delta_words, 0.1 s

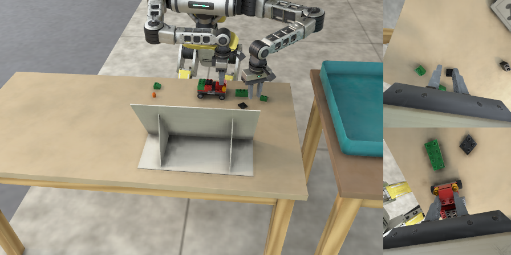R 111 868 1328, 0 100 0, -16 0 -99, 30. L 237 857 1192, 0 100 0, -95 0 -30, 26. Base. Camera 948, -2 65 76, 100 3 0

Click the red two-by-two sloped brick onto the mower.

R left 1 up 3 tipaway 0 close 30 L up 1 B500500500
